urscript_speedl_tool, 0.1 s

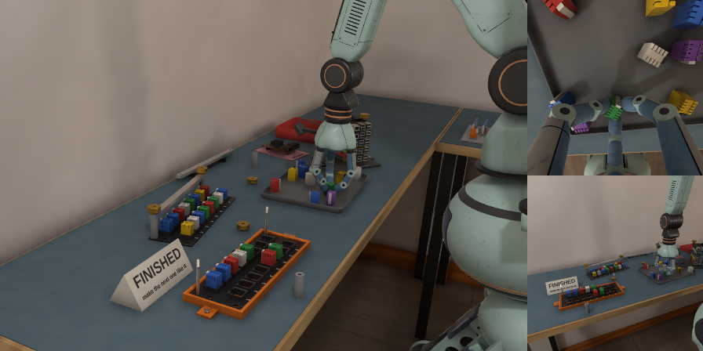R 172 433 1170, -1 100 0, 87 1 50, 18, tips 0 -16 146, 15 9 146, -14 9 146. Base. Camera 465, 2 34 94, 100 -5 0

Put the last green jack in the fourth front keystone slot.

speedl(in_tool([0.001, -0.001, -0.099, 0.00, 0.00, 0.00]), a=5)
rq_move(250)
set_thumb([0.000, 0.000, 0.000])
set_index([0.000, 0.000, 0.000])
set_middle([0.000, 0.000, 0.000])
set_base([0.000, 0.000, 0.00])
